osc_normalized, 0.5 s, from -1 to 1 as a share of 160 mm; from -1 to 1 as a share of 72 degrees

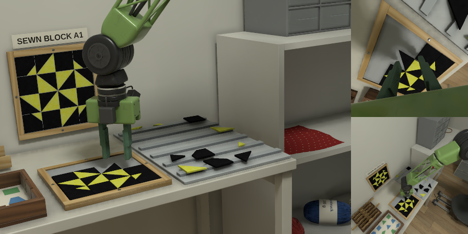R 935 156 38, 1 0 -100, -97 -24 -1, 42. Base. Camera 241 1071 442, 49 -83 -27, -87 -49 -5

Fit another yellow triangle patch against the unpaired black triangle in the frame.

[-0.183, -0.583, 0.019, -0.003, -0.002, 0.336, 0.19, 0.000, 0.000, 0.000]
